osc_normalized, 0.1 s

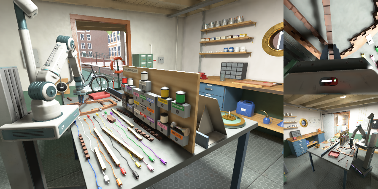R 107 457 947, 0 -1 -100, 99 -10 0, 15. Base. Camera 590 -873 1348, 6 97 -25, 100 -7 -2

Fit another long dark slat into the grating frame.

[-0.113, 0.028, -0.003, -0.001, 0.002, 0.170, 1.00, 0.000, 0.000, 0.000]
